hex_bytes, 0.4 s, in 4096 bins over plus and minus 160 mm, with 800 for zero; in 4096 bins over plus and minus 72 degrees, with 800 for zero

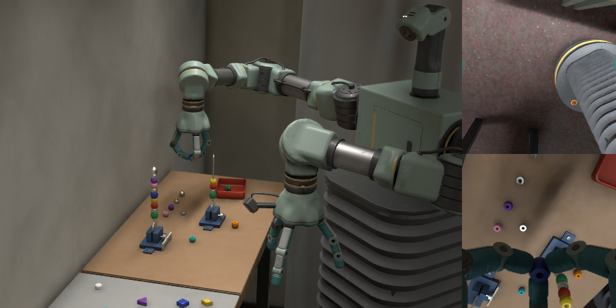R -92 690 1874, 0 100 0, 97 0 -24, 13, tips 0 -14 131, 13 7 131, -13 7 131. L 139 642 1202, 0 100 0, -51 0 86, 142, tips 0 82 147, 71 -41 147, -71 -41 147. Base. Camera 844, 1 34 94, 100 -2 0

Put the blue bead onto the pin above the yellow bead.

603A91596800800800FFF800800800800800800800800800800800800800800800000800800800800800800800800800800800800
